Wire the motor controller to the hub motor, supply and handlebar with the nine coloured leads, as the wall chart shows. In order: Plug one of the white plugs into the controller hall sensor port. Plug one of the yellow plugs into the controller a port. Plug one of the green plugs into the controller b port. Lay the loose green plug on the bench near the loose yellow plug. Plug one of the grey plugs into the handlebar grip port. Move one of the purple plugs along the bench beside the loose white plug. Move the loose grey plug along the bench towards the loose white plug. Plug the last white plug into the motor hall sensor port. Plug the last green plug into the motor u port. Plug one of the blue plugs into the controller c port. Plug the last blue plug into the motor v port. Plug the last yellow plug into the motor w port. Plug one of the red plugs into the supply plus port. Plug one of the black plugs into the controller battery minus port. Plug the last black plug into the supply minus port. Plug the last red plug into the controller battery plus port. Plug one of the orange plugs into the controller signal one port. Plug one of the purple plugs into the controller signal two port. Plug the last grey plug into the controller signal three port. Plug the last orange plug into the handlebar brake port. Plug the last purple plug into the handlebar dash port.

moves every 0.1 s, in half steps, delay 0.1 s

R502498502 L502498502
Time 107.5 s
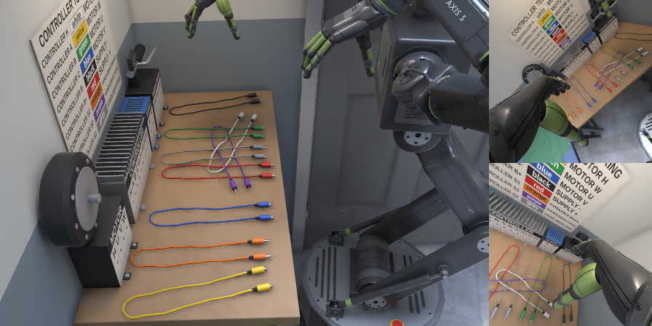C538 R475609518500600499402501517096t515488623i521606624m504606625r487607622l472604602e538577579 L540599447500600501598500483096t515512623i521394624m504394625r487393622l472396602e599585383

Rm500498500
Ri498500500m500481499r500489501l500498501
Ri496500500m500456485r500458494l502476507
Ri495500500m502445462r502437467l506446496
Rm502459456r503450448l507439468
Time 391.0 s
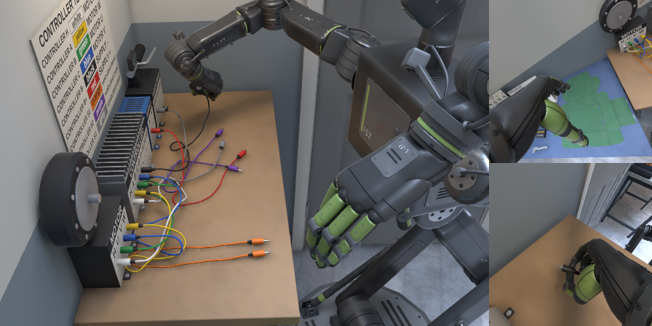C538 R459672550467589530588518543001t518534606i519556608m507545563r490542557l478541551e516608556 L529599342499600501597500525096t515512623i521394624m504394625r487393622l472396602e620578324

R459490457493432513500t501509495i501491495m500500499
R462496454491432511500r499501499
R462498450489432509500t501510495i502490494m500500501
R461498446489432507500
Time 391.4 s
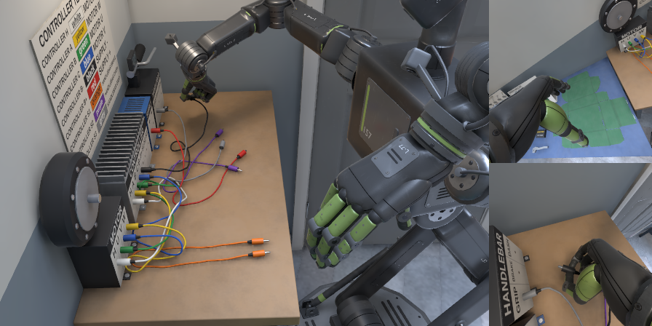C538 R449671539451587503554528579002t518534606i518557608m507545562r490543555l478542550e519609558 L529599342499600501597500525096t515512623i521394624m504394625r487393622l472396602e620578324

R463502442487434506500r500501500
R462516438486436504500t502512493i503488492
R463528440488442503500t502515492i503486491
R469540457492460501500t502517491i503484490
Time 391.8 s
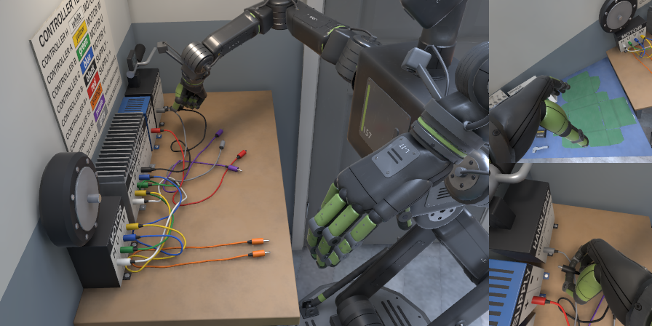C538 R441674525454584472512537592002t518534606i519556608m507546563r490543555l478542550e519610559 L529598342499600501597500525096t515512623i521394624m504394625r487393622l472396602e620578324

R479544476494478501500t503518489i504483489
R491528491498490500500t503520488i504481487
R500508498
Rt503518489i504483488
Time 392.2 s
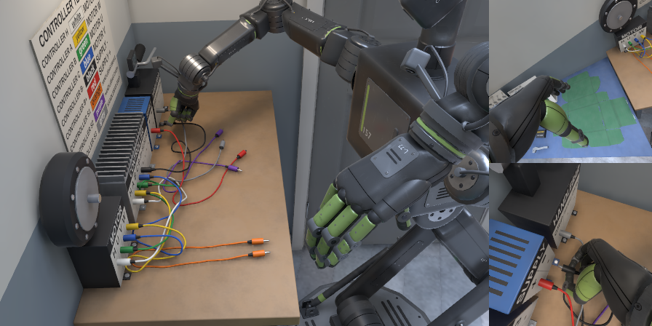C538 R438681522458584466502539592001t518534606i519556608m507546563r490543555l478542550e517611558 L529599342499600501597500525096t515512623i521394624m504394625r487393622l472396602e620578324

Rt502514492i503486492m500500499
Rt502510495i502490495r500501499
Rt501509495i502491495
hold
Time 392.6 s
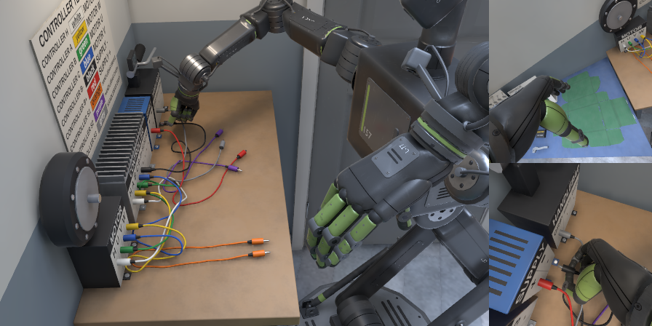C538 R438681522458584466502539592002t518534606i519557608m507546562r490544555l478542550e517611558 L529599342499600501597500525096t515512623i521394624m504394625r487393622l472396602e620578324

Rm500500501r500499500
hold
R498498500
R494498503500498498500
R490498503499496494500
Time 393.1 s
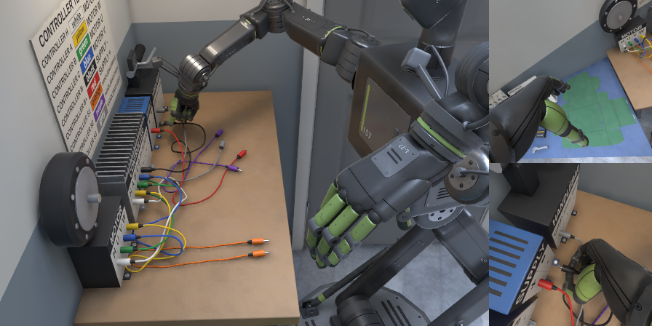C538 R438681522458584466502539592002t518534606i519557608m507546563r490543555l478542550e517611557 L529599342499600501597500525096t515512623i521394624m504394625r487393622l472396602e620578324

R488498501499496494500
R488498499
R490498499500498500500
R490498501
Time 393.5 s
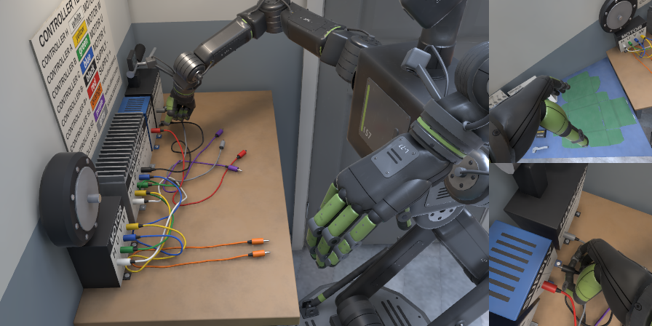C538 R435681522461585464501539592002t518534606i519557608m507546563r490543555l478542550e515611556 L529599342499600501597500525096t515512623i521394624m504394625r487393622l472396602e620578324

R490498501
R492498499
R492498499
R494498499500502500500
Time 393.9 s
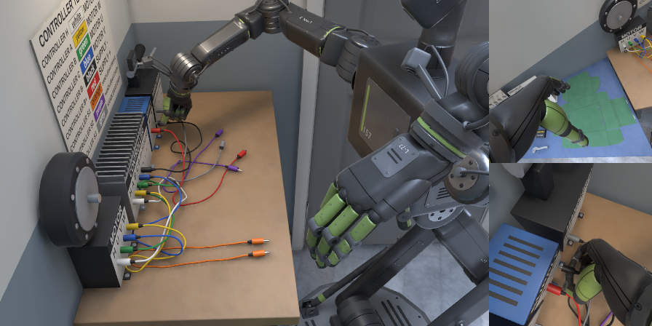C538 R433681522461585464500539592002t518534606i519557608m507546563r490543555l478542550e514611555 L529599342499600501597500525096t515512623i521394624m504394625r487393622l472396602e620578324

hold
R498498500500502498500
R496498500500502498500
Ri501490494
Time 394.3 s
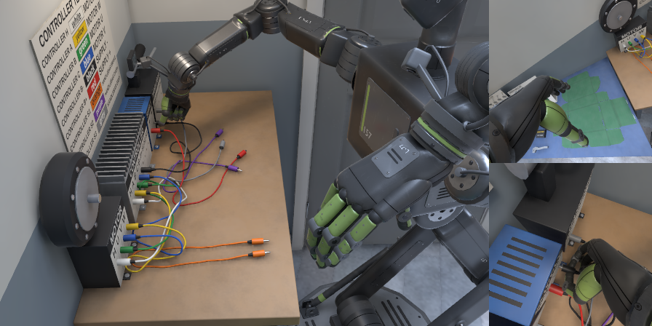C538 R432681522461585465502539592002t518534606i519557608m507546563r490543555l478542550e513610554 L529599342499600501597500525096t515512623i521394624m504394625r487393622l472396602e620578324

R496498498500502500500t503511495i502488493r500500501
Rt503514493i503486492
R494498501500502500500t503516491i503484490
Rt504518490i504483489
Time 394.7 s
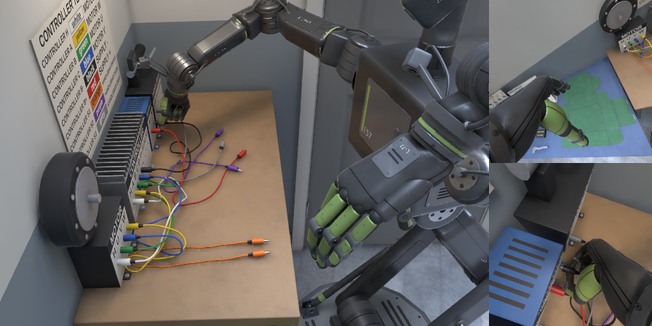C538 R432681522461585465503539592002t517534606i518557608m507546563r490543556l478542550e512610554 L529599342499600501597501525096t515512623i521394624m504394625r487393622l472396602e620578324

Rt504520488i504481487
hold
hold
R492498499i504481487
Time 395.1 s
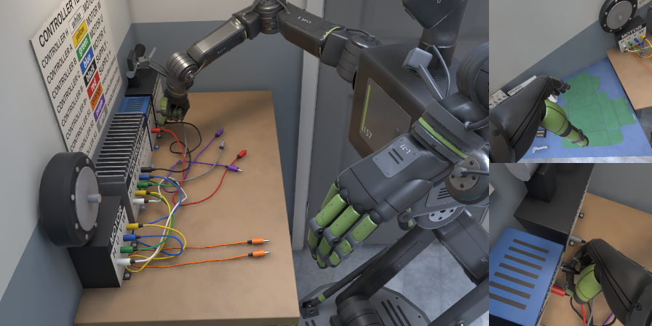C538 R432681522461585465504539592001t517534606i519556608m507546563r490543556l478542550e512610553 L529599341499600501597501525096t515512623i521394624m504394625r487393622l472396602e620578324

R488498499
R486498500500502500500
R486498500500504498500
R486498498500506498500
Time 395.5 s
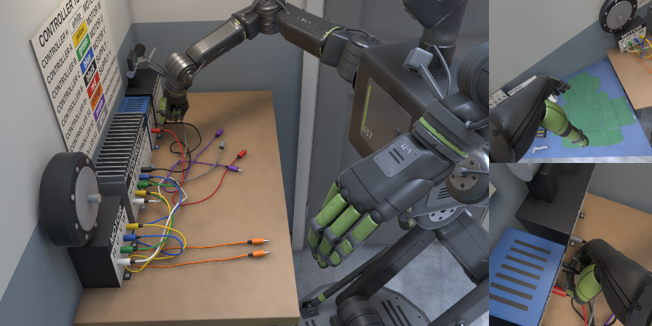C538 R431681522461586466505539592001t516535606i519556608m507546563r490543556l478542550e511610552 L529598342499600501597501525096t515512623i521394624m504394625r487393622l472396602e620578324

R484498498500506498500
R481496496500506498500
R479496496
R477498497500504500500
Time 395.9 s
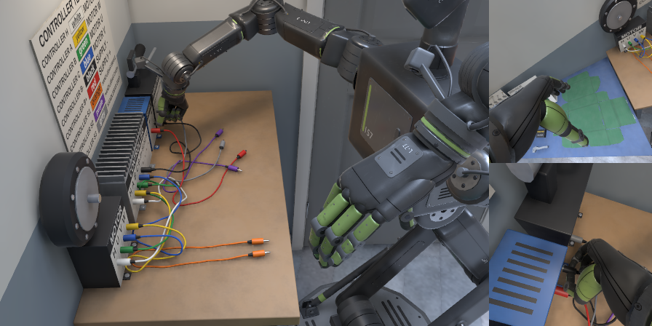C538 R430680522461586468510539592001t516535606i519557608m507546563r490543556l478542550e509610550 L530598342499600501597501525096t515512623i521394624m504394625r487393622l472396602e620578324

R481498496500504498500
R479498496
R479498496
R484498498500498502500
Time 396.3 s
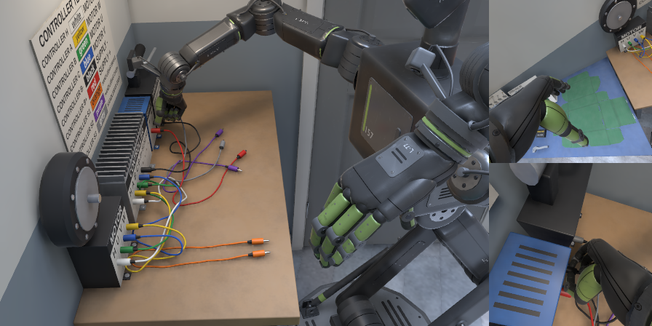C538 R430680522462587469512538591001t515535605i519557608m507546563r490543556l478542550e508610549 L530598342499600501597501525096t515512623i521394624m504394625r487393622l472396602e620578324

R492500499500494504500
R498500500498490504500
R502500500498490504500
Rt504520488
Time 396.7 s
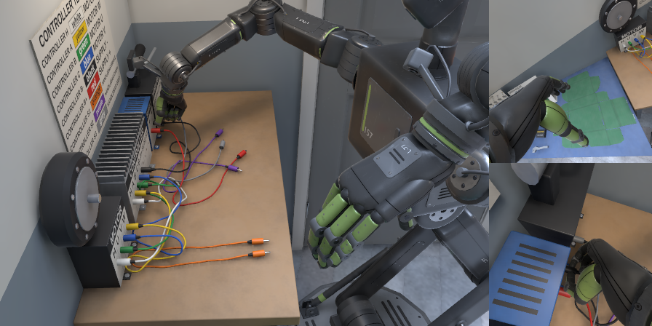C538 R430680522461586467507539592001t516535606i519556608m507546563r490543556l478542550e510610552 L529598341499600501597501525096t515512623i521394624m504394625r487393622l472396602e620578324

hold
hold
R500498500
hold
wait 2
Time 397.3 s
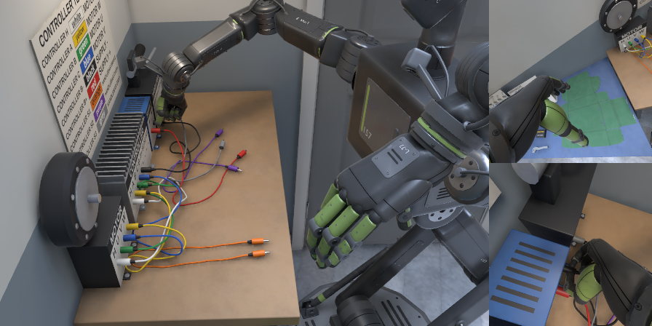C538 R430680522461586466506539592001t516535606i519556608m507546563r490543556l478542550e511610552 L529599341499600501597500525096t515512623i521394624m504394625r487393622l472396602e620578324

Rt502513493i503488493
R502496502t500502499i500497499
R511480507t500498500i500501500
R523462509500502500500t500496500i500503500
R547442504504520500500t500493500i499509499m500499502r500499501l500499501
R566432496508540497500t500492500i499511499m500499505r500498504l501497503
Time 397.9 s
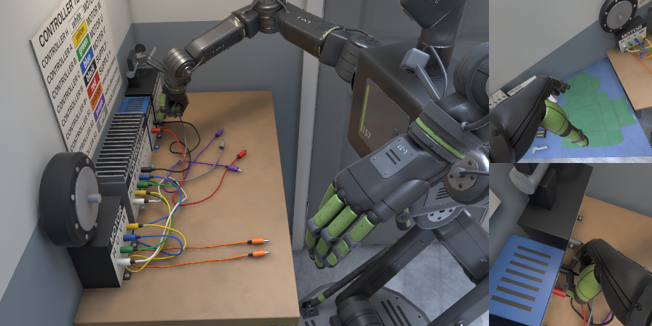C538 R433675524461586467508539592006t516532606i518559608m507545563r490543556l478542551e515609555 L528599342499600501597500525096t515512623i521394624m504394625r487393622l472396602e620578324

R572438479509554495500i499508500m500500506l500499504
R573452467511562493500t501498500m500500506r500499507l501498504
R570464461511566493500m499500505l501499505
R566472460511566491500m499499505r500500504e463472460
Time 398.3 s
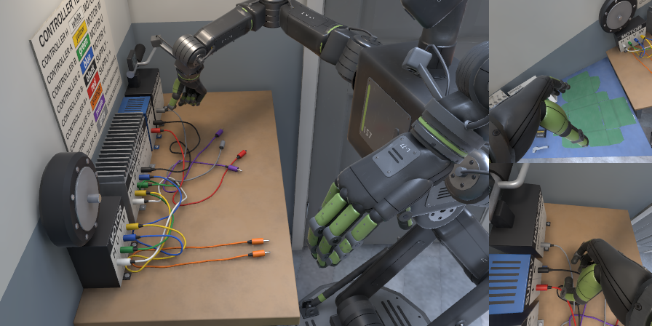C538 R448663520455589491546532583016t517525606i517569608m507545570r490541562l478539555e511605552 L529598342499600501597500525096t515512623i521394624m504394625r487393622l472396602e620578324

R562480462509566489500r500500502l500500503e465472460
R562484462507566487500r500500502e469470459
R562492464505566487500e476476467
R560498465505566487500
